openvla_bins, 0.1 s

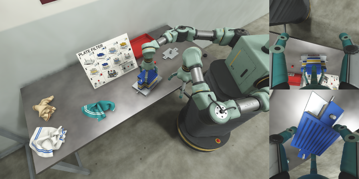R 97 -110 1045, 5 57 82, 75 52 -41, 114, tips 0 -60 148, 60 32 147, -60 32 147. L 286 -26 856, 5 57 82, -20 81 -55, 142, tips 0 82 147, 71 -41 147, -71 -41 147. Base. Camera 913, -5 -57 -82

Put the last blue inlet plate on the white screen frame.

128 129 129 128 128 128 179 128 128 128 128 128 128 128 128 128 128 128 128 128 128 128 255 128 128 128 128 128 128 128 128 128 128 128 128
